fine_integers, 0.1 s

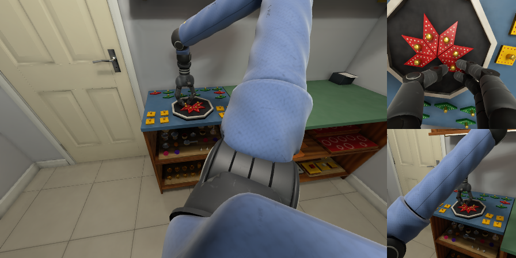R 500 -798 825, 0 0 -100, 73 68 0, 14, tips 0 -19 177, 15 19 179, -15 17 178. Base. Head -64 39. Camera 91 -85 1271, 34 -69 -63, -90 -44 0
49956,-79788,82489,12575,28784,46,1446,0,-1903,17692,1517,1934,17875,-1517,1652,17821,0,0,0,-11120,6804

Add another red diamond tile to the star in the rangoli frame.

49912,-79841,82601,12576,28784,45,1375,0,-1880,17692,1517,1729,17775,-1517,1700,17856,2,1,3,-11111,6804
